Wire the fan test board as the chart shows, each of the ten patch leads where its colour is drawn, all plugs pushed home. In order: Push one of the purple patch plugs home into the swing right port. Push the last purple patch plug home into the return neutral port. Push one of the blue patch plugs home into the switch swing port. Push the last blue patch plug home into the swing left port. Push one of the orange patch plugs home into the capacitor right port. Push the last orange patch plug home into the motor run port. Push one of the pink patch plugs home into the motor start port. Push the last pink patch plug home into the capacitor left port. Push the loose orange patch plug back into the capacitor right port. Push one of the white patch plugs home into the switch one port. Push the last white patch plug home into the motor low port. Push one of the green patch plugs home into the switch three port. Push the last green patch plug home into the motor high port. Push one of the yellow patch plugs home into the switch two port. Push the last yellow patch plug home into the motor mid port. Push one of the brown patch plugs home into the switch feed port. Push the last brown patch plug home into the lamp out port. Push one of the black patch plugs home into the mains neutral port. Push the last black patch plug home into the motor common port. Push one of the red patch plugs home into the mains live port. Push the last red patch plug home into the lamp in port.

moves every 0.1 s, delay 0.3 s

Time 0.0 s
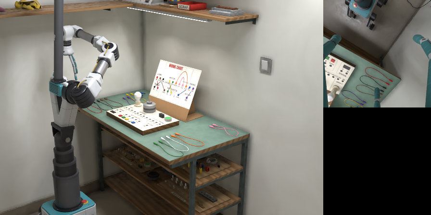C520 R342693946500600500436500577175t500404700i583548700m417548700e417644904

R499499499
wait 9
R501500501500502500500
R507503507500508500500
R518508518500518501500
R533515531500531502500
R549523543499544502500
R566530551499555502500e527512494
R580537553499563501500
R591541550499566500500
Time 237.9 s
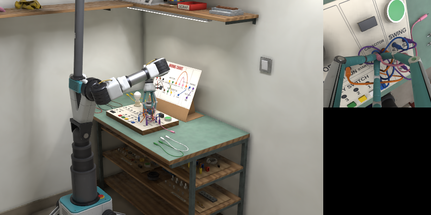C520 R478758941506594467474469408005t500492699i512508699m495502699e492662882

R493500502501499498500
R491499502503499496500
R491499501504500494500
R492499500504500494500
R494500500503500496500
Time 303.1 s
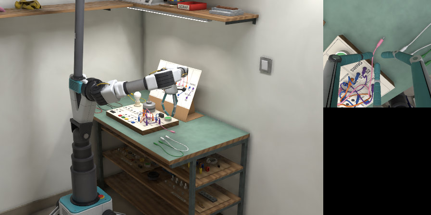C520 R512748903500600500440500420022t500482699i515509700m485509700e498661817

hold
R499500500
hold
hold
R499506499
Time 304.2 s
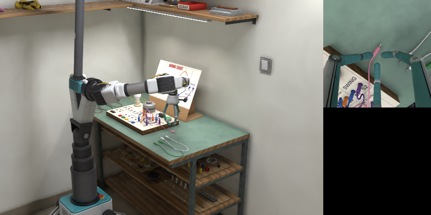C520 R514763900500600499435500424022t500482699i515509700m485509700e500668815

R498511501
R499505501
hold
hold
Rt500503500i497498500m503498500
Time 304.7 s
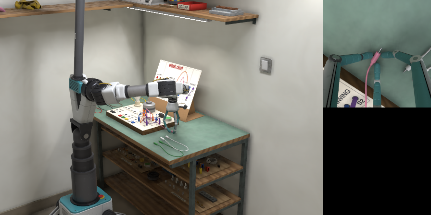C520 R514774900501600500435501424022t500482699i515509700m485509700e501674815

Rt500505500i495497500m504497500
Rt500505500m505497500
Rt500500499i499499500m505497500
Rt500504499i496497498m505497498
Rt500506498i493495497m508495497
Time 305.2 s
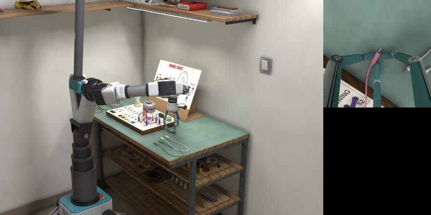C520 R514774900501600500435501424017t500485700i512507700m486508700e501674816

Rt500507498m505496497
hold
Rm502496499
Ri497495498
Rm501496499
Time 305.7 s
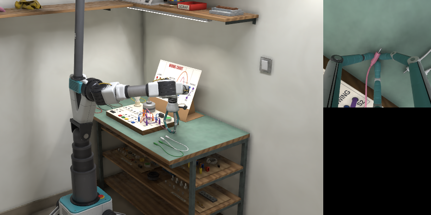C520 R514774900501600500435501424012t500486699i509506699m490507698e501674816

hold
Rt500509497i496493498m503494498
R498497500t500511496i493492497m506493497
R498495500m506492497
R497488501t500510497i493491497
R495480501
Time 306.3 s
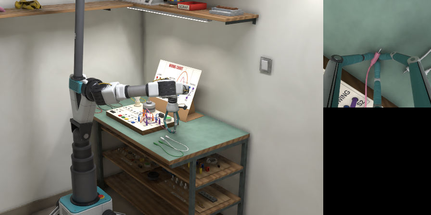C520 R514774900501600500435501424012t500486699i509506699m490507698e501674816

R492467502501502499500
R489456502501503498500
R486444503501504498500i495491497m505493498e493481490
R483438503502505498500e491476491
R477438505502505498500i490494496m509494497e491476491
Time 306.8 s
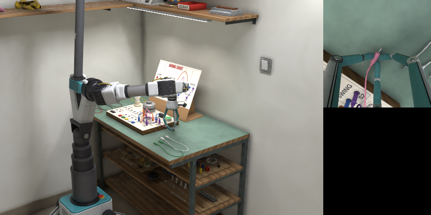C520 R513769900501600500435501424010t500486699i508506699m491506698e501672814

R471443506502506497500
R462454508502506497500
R453466509502506498500
R442479511502505498500
R435489512502505498500
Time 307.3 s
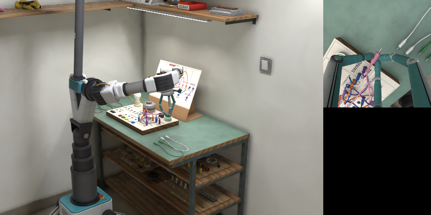C520 R505744902505600504430506429007t500486699i505506698m494506698e497663811

R432498513502505498500e499481521
R434504511502505498500
R441514505502504499500
R451523498502503499500i495493497m506494497
R463535489
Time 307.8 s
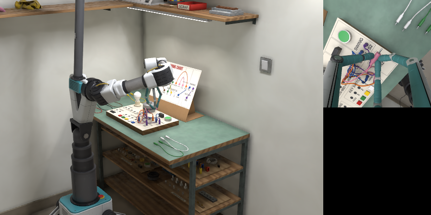C520 R482735906509599506424511436007t500486699i505506698m494506698e496655816

R473542483e506513502
R481544478e506516495
R487539478e506518491
R491530481e505517490
R493521486
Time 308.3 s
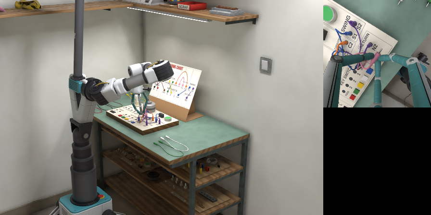C520 R463746905512599508422514439007t500486699i505506698m494506698e497652825

R495512492
R497505497
hold
hold
hold
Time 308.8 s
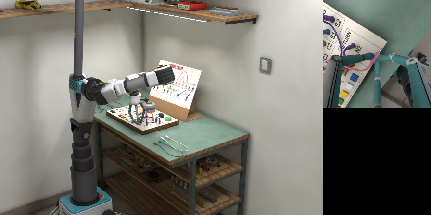C520 R459759897511599508422514439007t500486699i504506698m494505698e499658824

R498500501
R497504501498498499500i497493498m505495497
R496508501496496497500
R495513502494495495500
R495514502494495495500
R496512501t500509497i498493498m504496498
